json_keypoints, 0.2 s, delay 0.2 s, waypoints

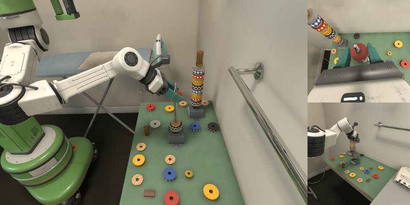R 921 -143 262, 71 13 -70, 18 -98 0, 50. Base. Camera 904 -669 640, -11 78 -62, 99 7 -9
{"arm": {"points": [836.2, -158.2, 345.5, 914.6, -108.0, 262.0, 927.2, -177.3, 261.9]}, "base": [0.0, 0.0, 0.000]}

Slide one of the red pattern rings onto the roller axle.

{"arm": {"points": [836.4, -158.2, 244.8, 915.8, -113.0, 161.4, 926.6, -172.4, 161.4]}, "base": [-0.3, 0.2, 0.000]}
